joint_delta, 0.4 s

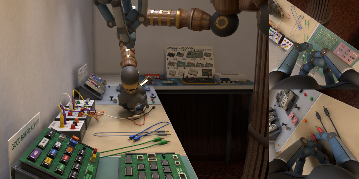R joints 29 98 -128 119 84 -101 8, 493 -312 18, -10 -74 -67, 9 66 -74, 0, tips 0 20 148, 20 0 179, 0 -24 107, -19 0 179. L joints 74 108 -79 104 132 -97 22, 542 365 366, -23 -29 -93, -95 25 15, 0, tips 0 -20 148, 20 0 179, 0 24 107, -20 0 179. Torso joints 300. Base. Camera 581 1174 383, -6 -98 -18, -100 6 0

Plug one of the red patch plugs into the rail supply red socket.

R507500496503492503497500t500506495i500499500m500499506r500500500 L500500500499500500500500t500494495i501500500m500501506r500500499 B500500500
